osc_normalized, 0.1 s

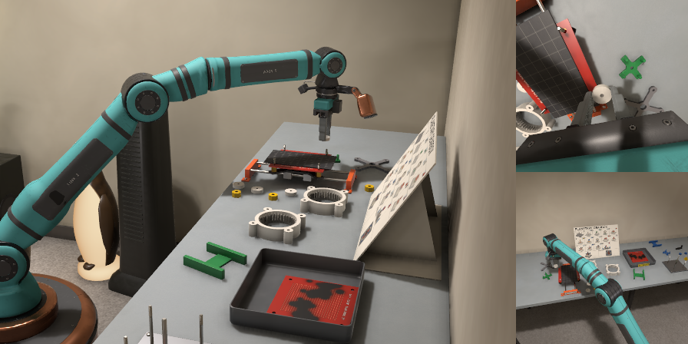R 1018 60 118, 0 0 -100, 60 80 0, 31. Base. Camera 357 -1676 687, 24 91 -35, 97 -25 2

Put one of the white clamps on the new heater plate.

[-0.002, -0.024, -0.022, 0.000, 0.000, -0.007, 0.52, 0.000, 0.000, 0.000]
